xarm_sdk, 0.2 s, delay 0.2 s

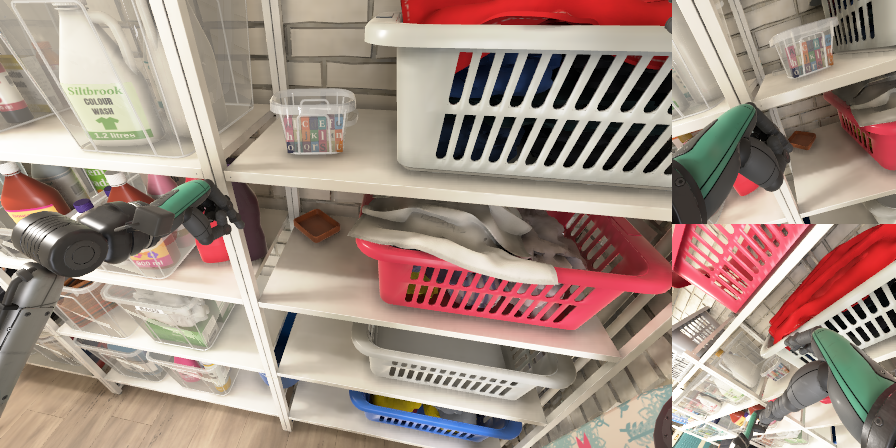R 334 -163 1427, 23 97 -11, 97 -22 5, 96, tips 15 -12 123, 21 106 124, 4 106 125, -13 107 122, -28 104 102. L 450 247 1123, 46 -39 -80, -89 -10 -45, 0, tips 21 -44 80, 17 -48 125, 6 -44 74, -10 -40 66, -22 -38 60. Camera 102 16 1419, 78 15 -61, 18 -98 -1
right.set_servo_cartesian([334.0, -163.1, 1427.4, 155.3, -83.3, 101.7])
right.set_gripper_position(850)
right.move_thumb(14.9, -12.0, 123.1)
right.move_index(21.1, 105.6, 124.3)
right.move_middle(3.9, 106.3, 125.3)
right.move_ring(-12.6, 106.7, 121.6)
right.move_little(-28.1, 104.3, 102.2)
left.set_servo_cartesian([450.2, 247.4, 1123.3, -150.5, -23.1, -95.7])
left.set_gripper_position(0)
left.move_thumb(21.4, -44.4, 80.1)
left.move_index(17.1, -48.2, 124.6)
left.move_middle(6.1, -43.7, 74.5)
left.move_ring(-10.1, -40.1, 66.1)
left.move_little(-22.2, -38.4, 59.5)

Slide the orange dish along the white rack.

right.set_servo_cartesian([333.7, -163.2, 1427.7, 155.1, -83.4, 101.8])
left.set_servo_cartesian([450.5, 218.6, 1069.4, -150.2, -8.9, -97.3])
left.move_thumb(21.3, -44.4, 80.1)
left.move_index(16.8, -48.6, 124.7)
left.move_middle(6.0, -43.5, 74.7)
left.move_ring(-10.1, -40.0, 66.6)
left.move_little(-21.9, -38.2, 60.2)
